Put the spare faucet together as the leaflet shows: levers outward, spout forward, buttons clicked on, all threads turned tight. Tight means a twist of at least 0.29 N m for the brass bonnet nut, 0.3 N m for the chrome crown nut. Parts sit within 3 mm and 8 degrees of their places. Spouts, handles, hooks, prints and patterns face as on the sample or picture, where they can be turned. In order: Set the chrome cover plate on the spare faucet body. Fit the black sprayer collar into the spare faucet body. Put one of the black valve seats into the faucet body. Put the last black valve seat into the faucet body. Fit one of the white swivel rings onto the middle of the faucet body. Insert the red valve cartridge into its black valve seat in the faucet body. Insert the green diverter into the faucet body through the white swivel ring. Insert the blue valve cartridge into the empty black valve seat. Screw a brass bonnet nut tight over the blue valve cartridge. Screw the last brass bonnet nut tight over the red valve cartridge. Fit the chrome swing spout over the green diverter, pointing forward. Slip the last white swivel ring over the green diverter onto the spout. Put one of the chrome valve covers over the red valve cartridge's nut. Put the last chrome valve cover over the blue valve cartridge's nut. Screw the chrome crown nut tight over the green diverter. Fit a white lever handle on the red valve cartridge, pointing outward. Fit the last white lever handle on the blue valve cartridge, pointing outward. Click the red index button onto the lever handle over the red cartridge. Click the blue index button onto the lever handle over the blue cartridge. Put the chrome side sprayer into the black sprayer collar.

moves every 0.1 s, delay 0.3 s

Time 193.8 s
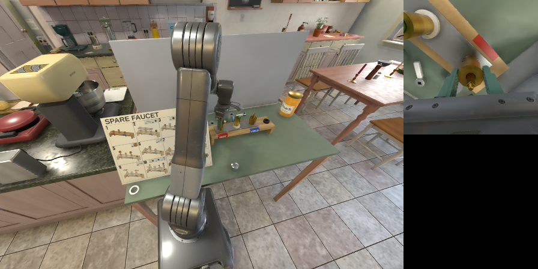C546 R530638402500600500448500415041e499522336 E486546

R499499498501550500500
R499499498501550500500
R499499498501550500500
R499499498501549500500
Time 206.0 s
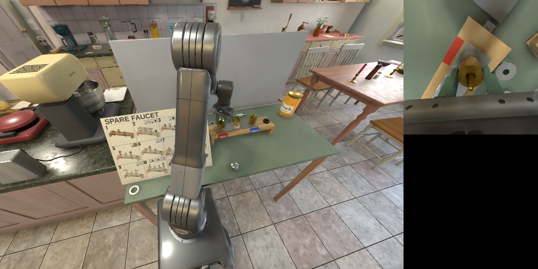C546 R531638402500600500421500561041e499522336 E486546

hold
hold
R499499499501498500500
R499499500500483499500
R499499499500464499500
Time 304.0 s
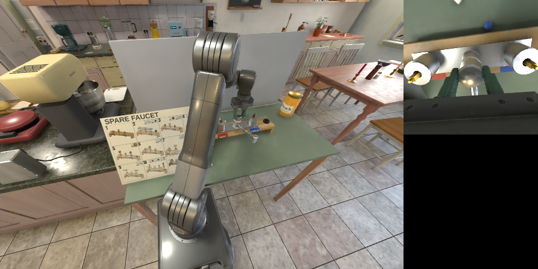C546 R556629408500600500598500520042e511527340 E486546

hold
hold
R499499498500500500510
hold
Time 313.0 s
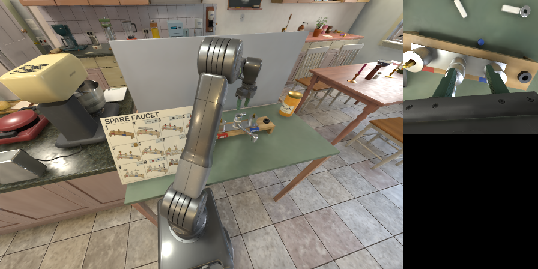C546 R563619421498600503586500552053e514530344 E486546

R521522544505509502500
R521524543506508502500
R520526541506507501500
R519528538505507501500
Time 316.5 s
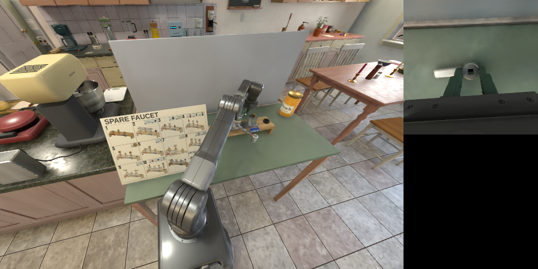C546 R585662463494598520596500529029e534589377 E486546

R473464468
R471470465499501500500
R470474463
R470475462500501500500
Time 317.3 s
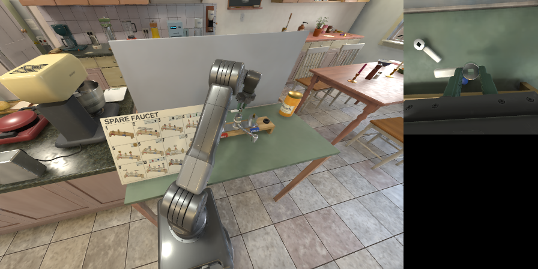C546 R569638444495598520596500528029e521545358 E486546

R468477462
R469477463500501501500
R469477462
R469479462
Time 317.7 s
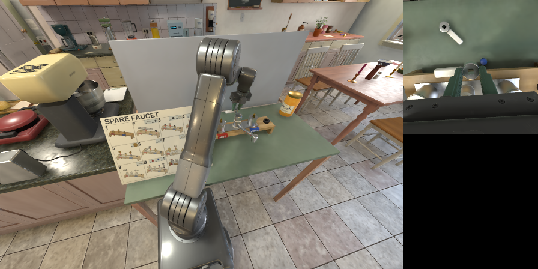C546 R554627426495598520597499526029e511529343 E486546

R469481463499501500500
R472486468
R478492474
R486498482
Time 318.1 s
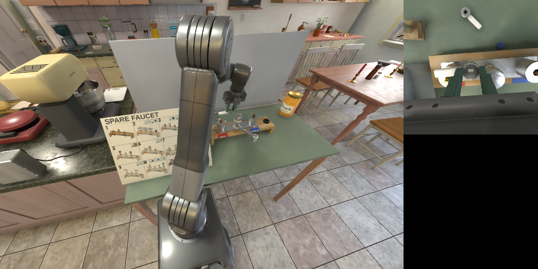C546 R541618410495598521597500525029e502518326 E486546

R493501491
hold
R499500500
hold
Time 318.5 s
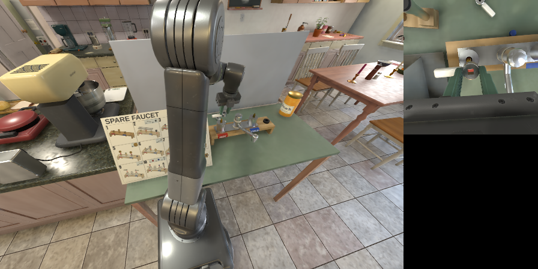C546 R532614399495598520597500524029e497513315 E486546

hold
R499507503501501500500
R498514506
R497517507
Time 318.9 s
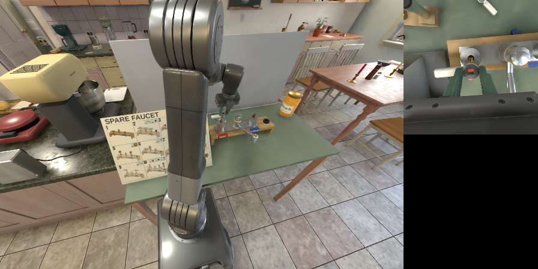C546 R531614399495598520597500524029e497513314 E486546

R498515505501500500500
R499512501
R499508499
R499504499
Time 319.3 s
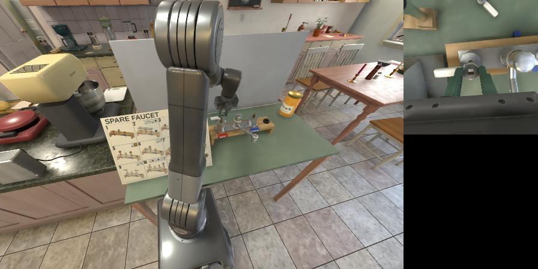C546 R531620401495598520597500523029e497514318 E486546

R499504499
hold
R500504499
R500505498
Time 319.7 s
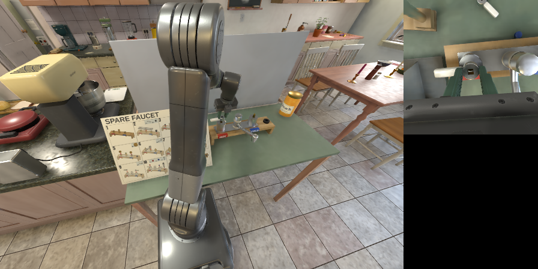C546 R531623402495597522597499523029e498515320 E486546

R500506498
R500508498
R500509498
hold
R499505498
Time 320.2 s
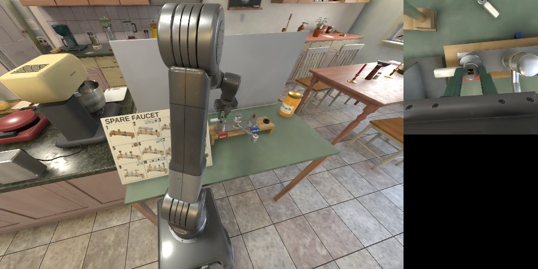C546 R531624402495597522597500524029e498515320 E486546

hold
hold
R500505498
R500507498
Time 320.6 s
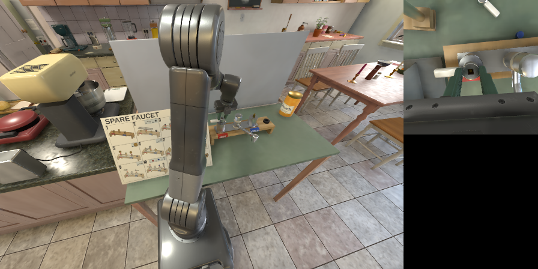C546 R531625402495597522597499523029e498515321 E486546

R500509498
R500510498
R500510498
R500509498
R500508498
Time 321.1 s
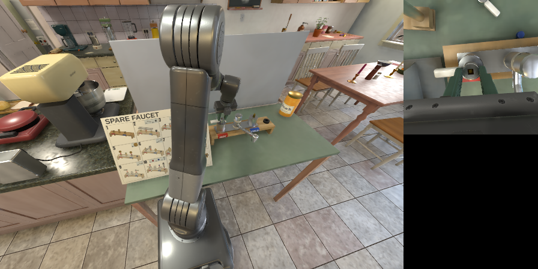C546 R531626402495597522597500524029e499516322 E486546

hold
R500504498
R500501498
R500500498
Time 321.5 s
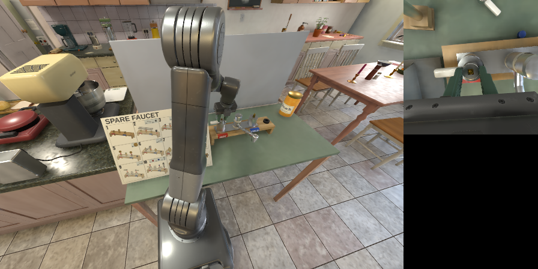C546 R531628402495597522597500523029e499516323 E486546

hold
hold
R500500498499501500513
hold
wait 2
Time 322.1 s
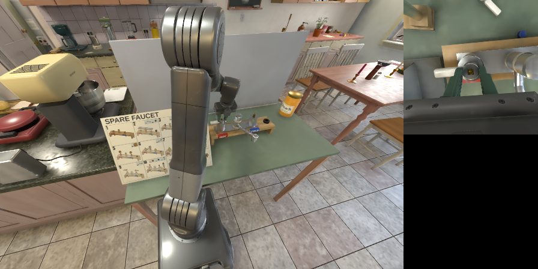C546 R531628402495597522597500523029e499516323 E486546

R499494501500499499500
R499482503500498500500
R499483514500494500500
R500497532500488500500
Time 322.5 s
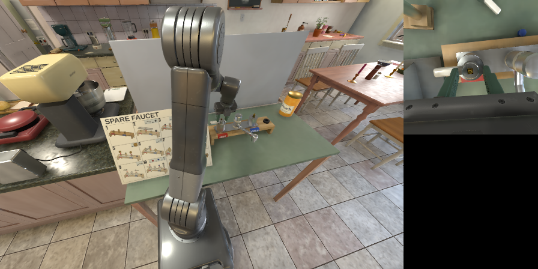C546 R531628402495598521597500523043e499516323 E486546

R500511544500484500500
R500517544500482500500
R500518538500481500500
R500518534501481500500
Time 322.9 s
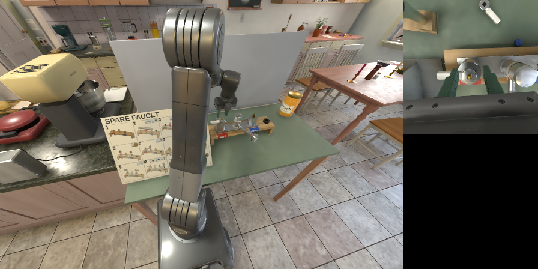C546 R531623409493598520595500532042e499517327 E486546

R500519533501481500500
R500520533501481500500
R500521534500482499500
R500523535500483499500
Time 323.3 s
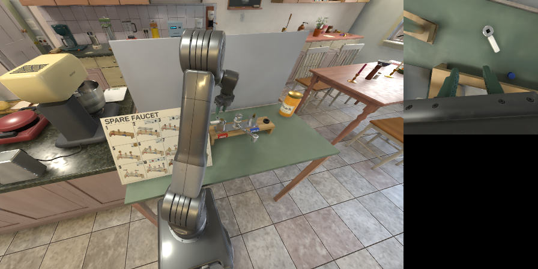C546 R531630424489598517584500554042e503527343 E486546

R499523531501485500500
R500522524501489500500
R500515514501493500500
R499509506
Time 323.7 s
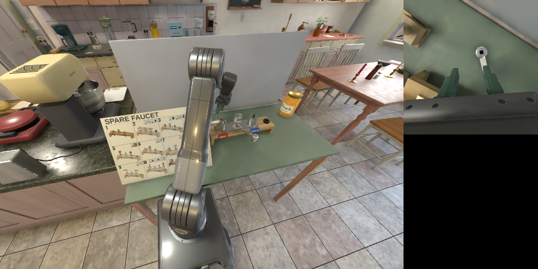C546 R531641441484598513564500577042e506540358 E486546

hold
R499500499500500500500
hold
hold
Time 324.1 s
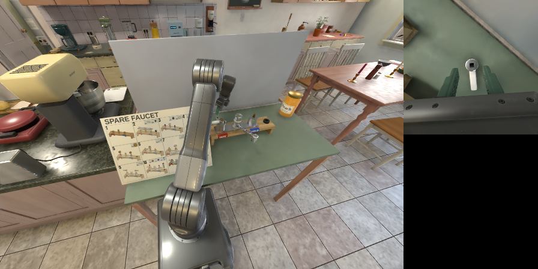C546 R531648448482598512554500584042e507549365 E486546

hold
R500510499
R500521499
R499528499500499500500
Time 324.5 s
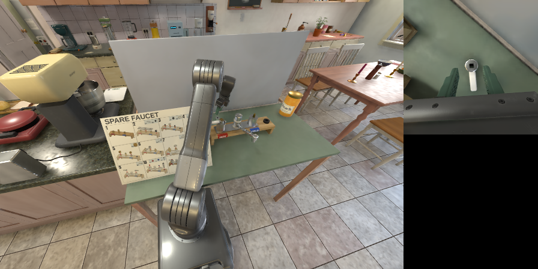C546 R531649449482598512554500584042e507549366 E486546

R499527499
R499522499
R499515499
R499509499
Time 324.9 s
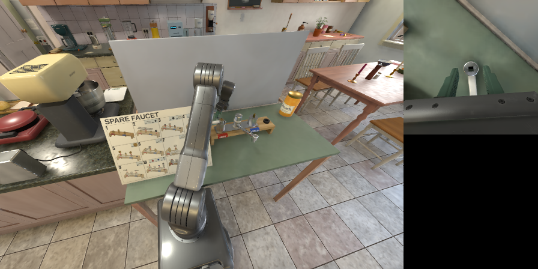C546 R531658449482598511554500584042e508553368 E486546

R499505499
R500502499
hold
hold
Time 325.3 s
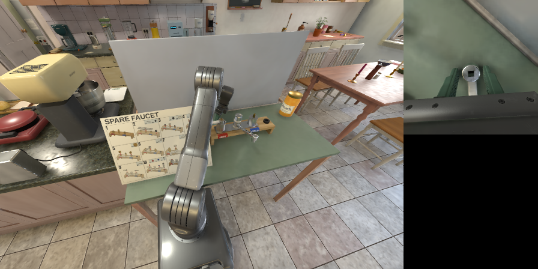C546 R531665449482598511554500584042e508556371 E486546

hold
R499499499500500500460
R499499499500500500460
R499499499500500500460
hold
R499499499500500499460
hold
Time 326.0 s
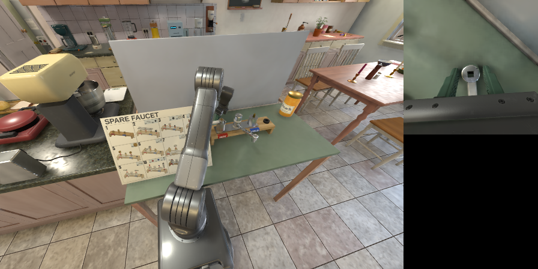C546 R531665449482598511554500584042e509557371 E486546

R500492498
R502480497500499500500
R510469492500495500500
R522462484500491500500
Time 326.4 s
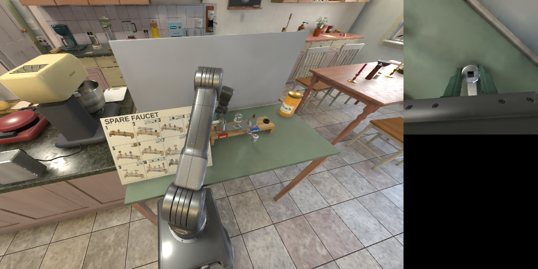C546 R531665449483598511554500584029e508557371 E486546

R531461479500487500500
R535463476500484500500
R536466476500483500500
R537467475500482500500
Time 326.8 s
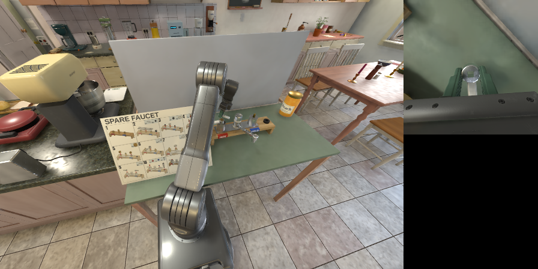C546 R538652445482598510546500589029e510551367 E486546

R537468475499481500500
R537469475499481500500
R537469475500481499500
R538469474500481499500
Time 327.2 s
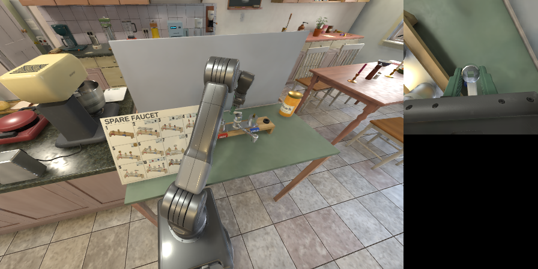C546 R552639436480598506524499597029e518546360 E486546

R538470473500483500500
R538473474499485500500
R534478477499488500500
R527486482500492500500
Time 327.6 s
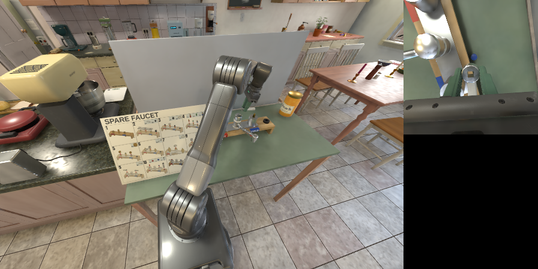C546 R570624424480598499493500600029e525544355 E486546

R518493487500495500500
R509498492
R502500497
R499500499500500499500
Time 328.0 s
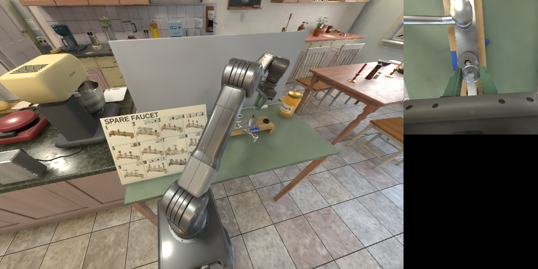C546 R583617417480598496478500598029e532545352 E486546

hold
hold
hold
R496507498
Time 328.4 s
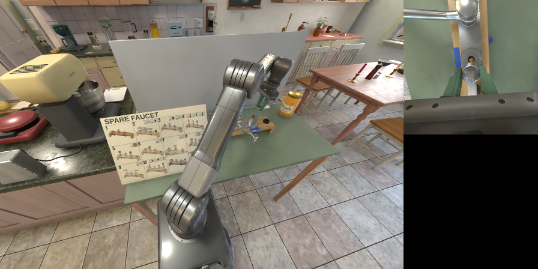C546 R585617415480598495476500597029e533545352 E486546

R492514498
R491517498501500501500
R494514498
R497511498
R498507498
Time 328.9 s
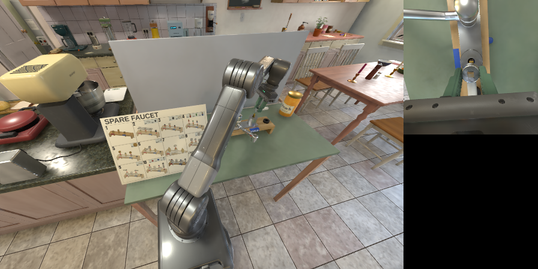C546 R584620415480598495476500597029e532545352 E486546

R499504499
R499503498
R500503498
R500503499
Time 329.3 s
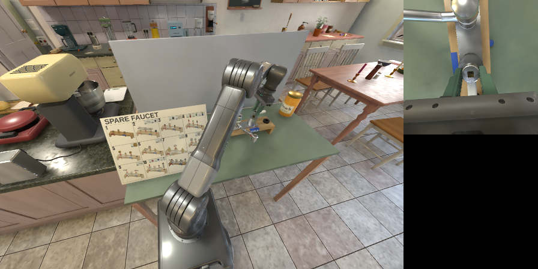C546 R582626415479598496476499597029e532545352 E486546

R500503499
R500504498
R500506498
R499507498
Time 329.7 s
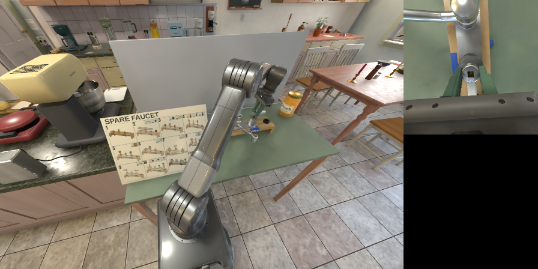C546 R582626415479598496476499597029e533545352 E486546

hold
hold
R500501499
hold
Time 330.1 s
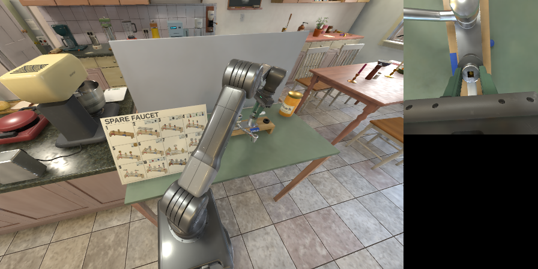C546 R582628415479598496476499597029e533546352 E486546

hold
R500504498
R500507498
R500508499
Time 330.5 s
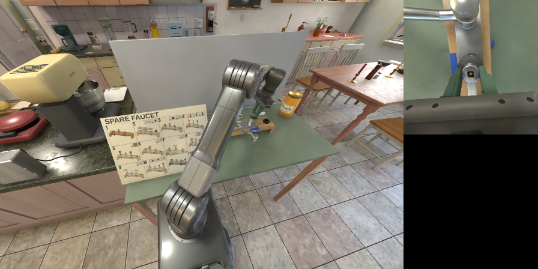C546 R582628415479598496476499597029e533546352 E486546

R500507499
R500506498
hold
R500502498
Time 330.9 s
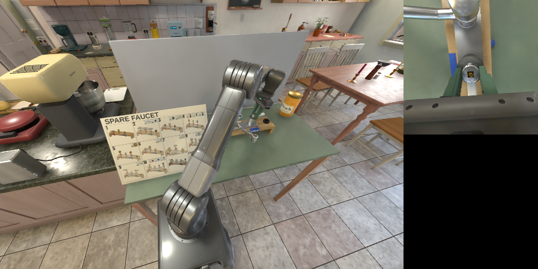C546 R582631415479598496476499597029e533546353 E486546

R500500498
hold
hold
R499499499
hold
hold
hold
R499499498500500500511
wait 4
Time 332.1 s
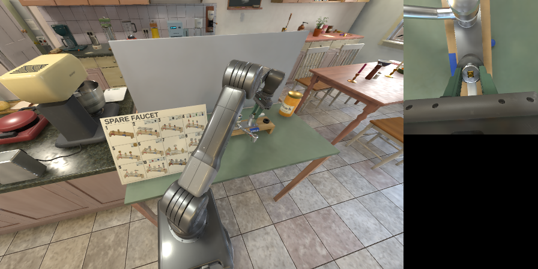C546 R582631415479598495476499597029e533546353 E486546

hold
R500494499
R500483499
R495472499
R482465498500498500500
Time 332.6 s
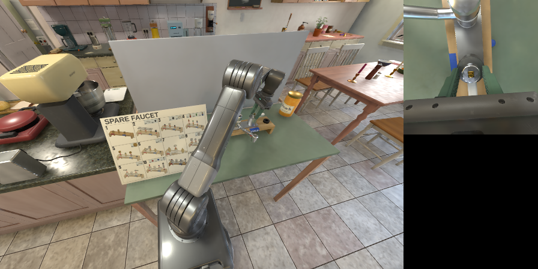C546 R582631415479598495476499597040e533546353 E486546

R467468497500495500500
R455479497500494501500
R448492497500493501500
R446501497499492501500
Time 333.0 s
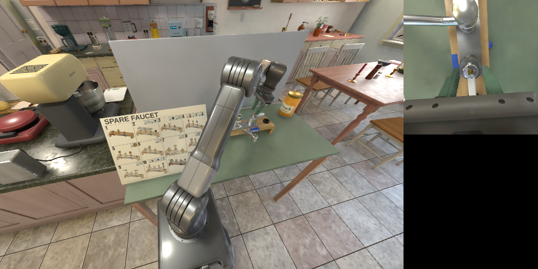C546 R581623415479598495476499597040e530542350 E486546

R446505497499492501500
R446507498500492502500
R446508497500491502500
R446508497499490501500
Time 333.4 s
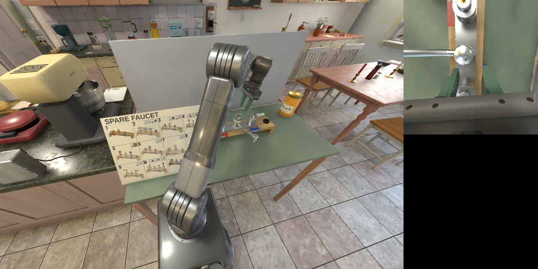C546 R559616414479597492465500594040e518533346 E486546

R446508497499490501500
R446508496499490502500
R447509496500490502500
R447509497500490501500
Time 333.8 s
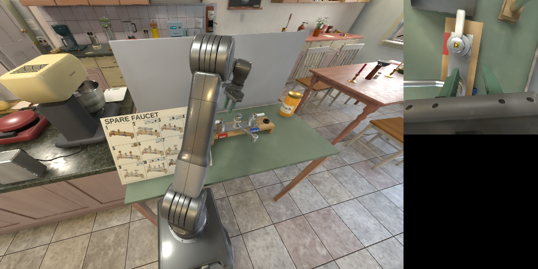C546 R539619413478597489455500589040e507528344 E486546

R446508497499490501500
R446508497499490501500
R447509497499491502500
R447511497499491502500
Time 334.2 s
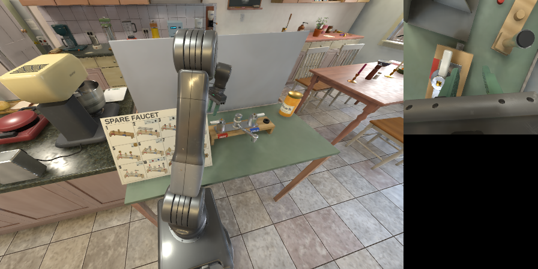C546 R513624412479597485440500580040e497526343 E486546

R448513497499491501500
R449517497499492501500
R453522497500493501500
R460529497500494501500
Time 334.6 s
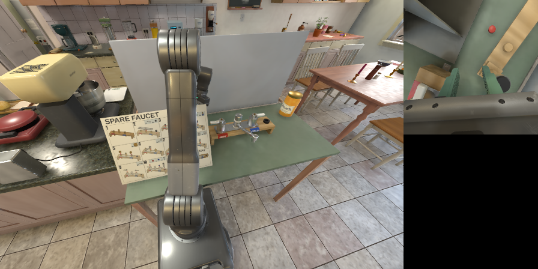C546 R490628411480596480429500571040e487526343 E486546

R469531498500495501500
R481530499500496501500
R491523499
R498513499500499500500
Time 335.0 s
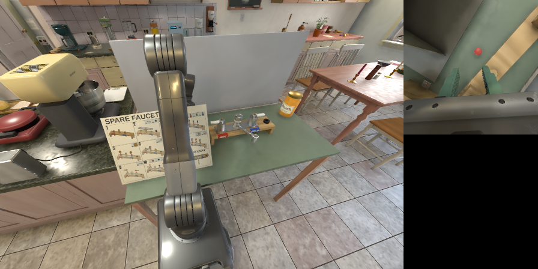C546 R471638410481595477422500563040e478529347 E486546

R500505498
R500501499
hold
hold
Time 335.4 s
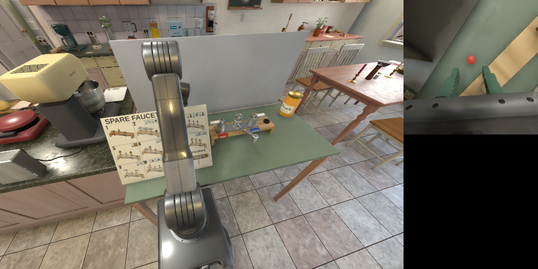C546 R465648410482595475420500559040e474534352 E486546

hold
hold
hold
R501499499
R501499500
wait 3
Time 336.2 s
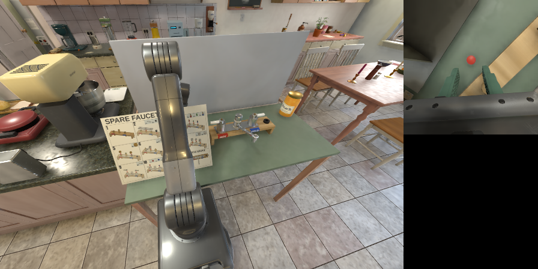C546 R465649410482595476419500559040e474534352 E486546

R499504497500500500494
R498509496
R498513496
R497516496
R496521494
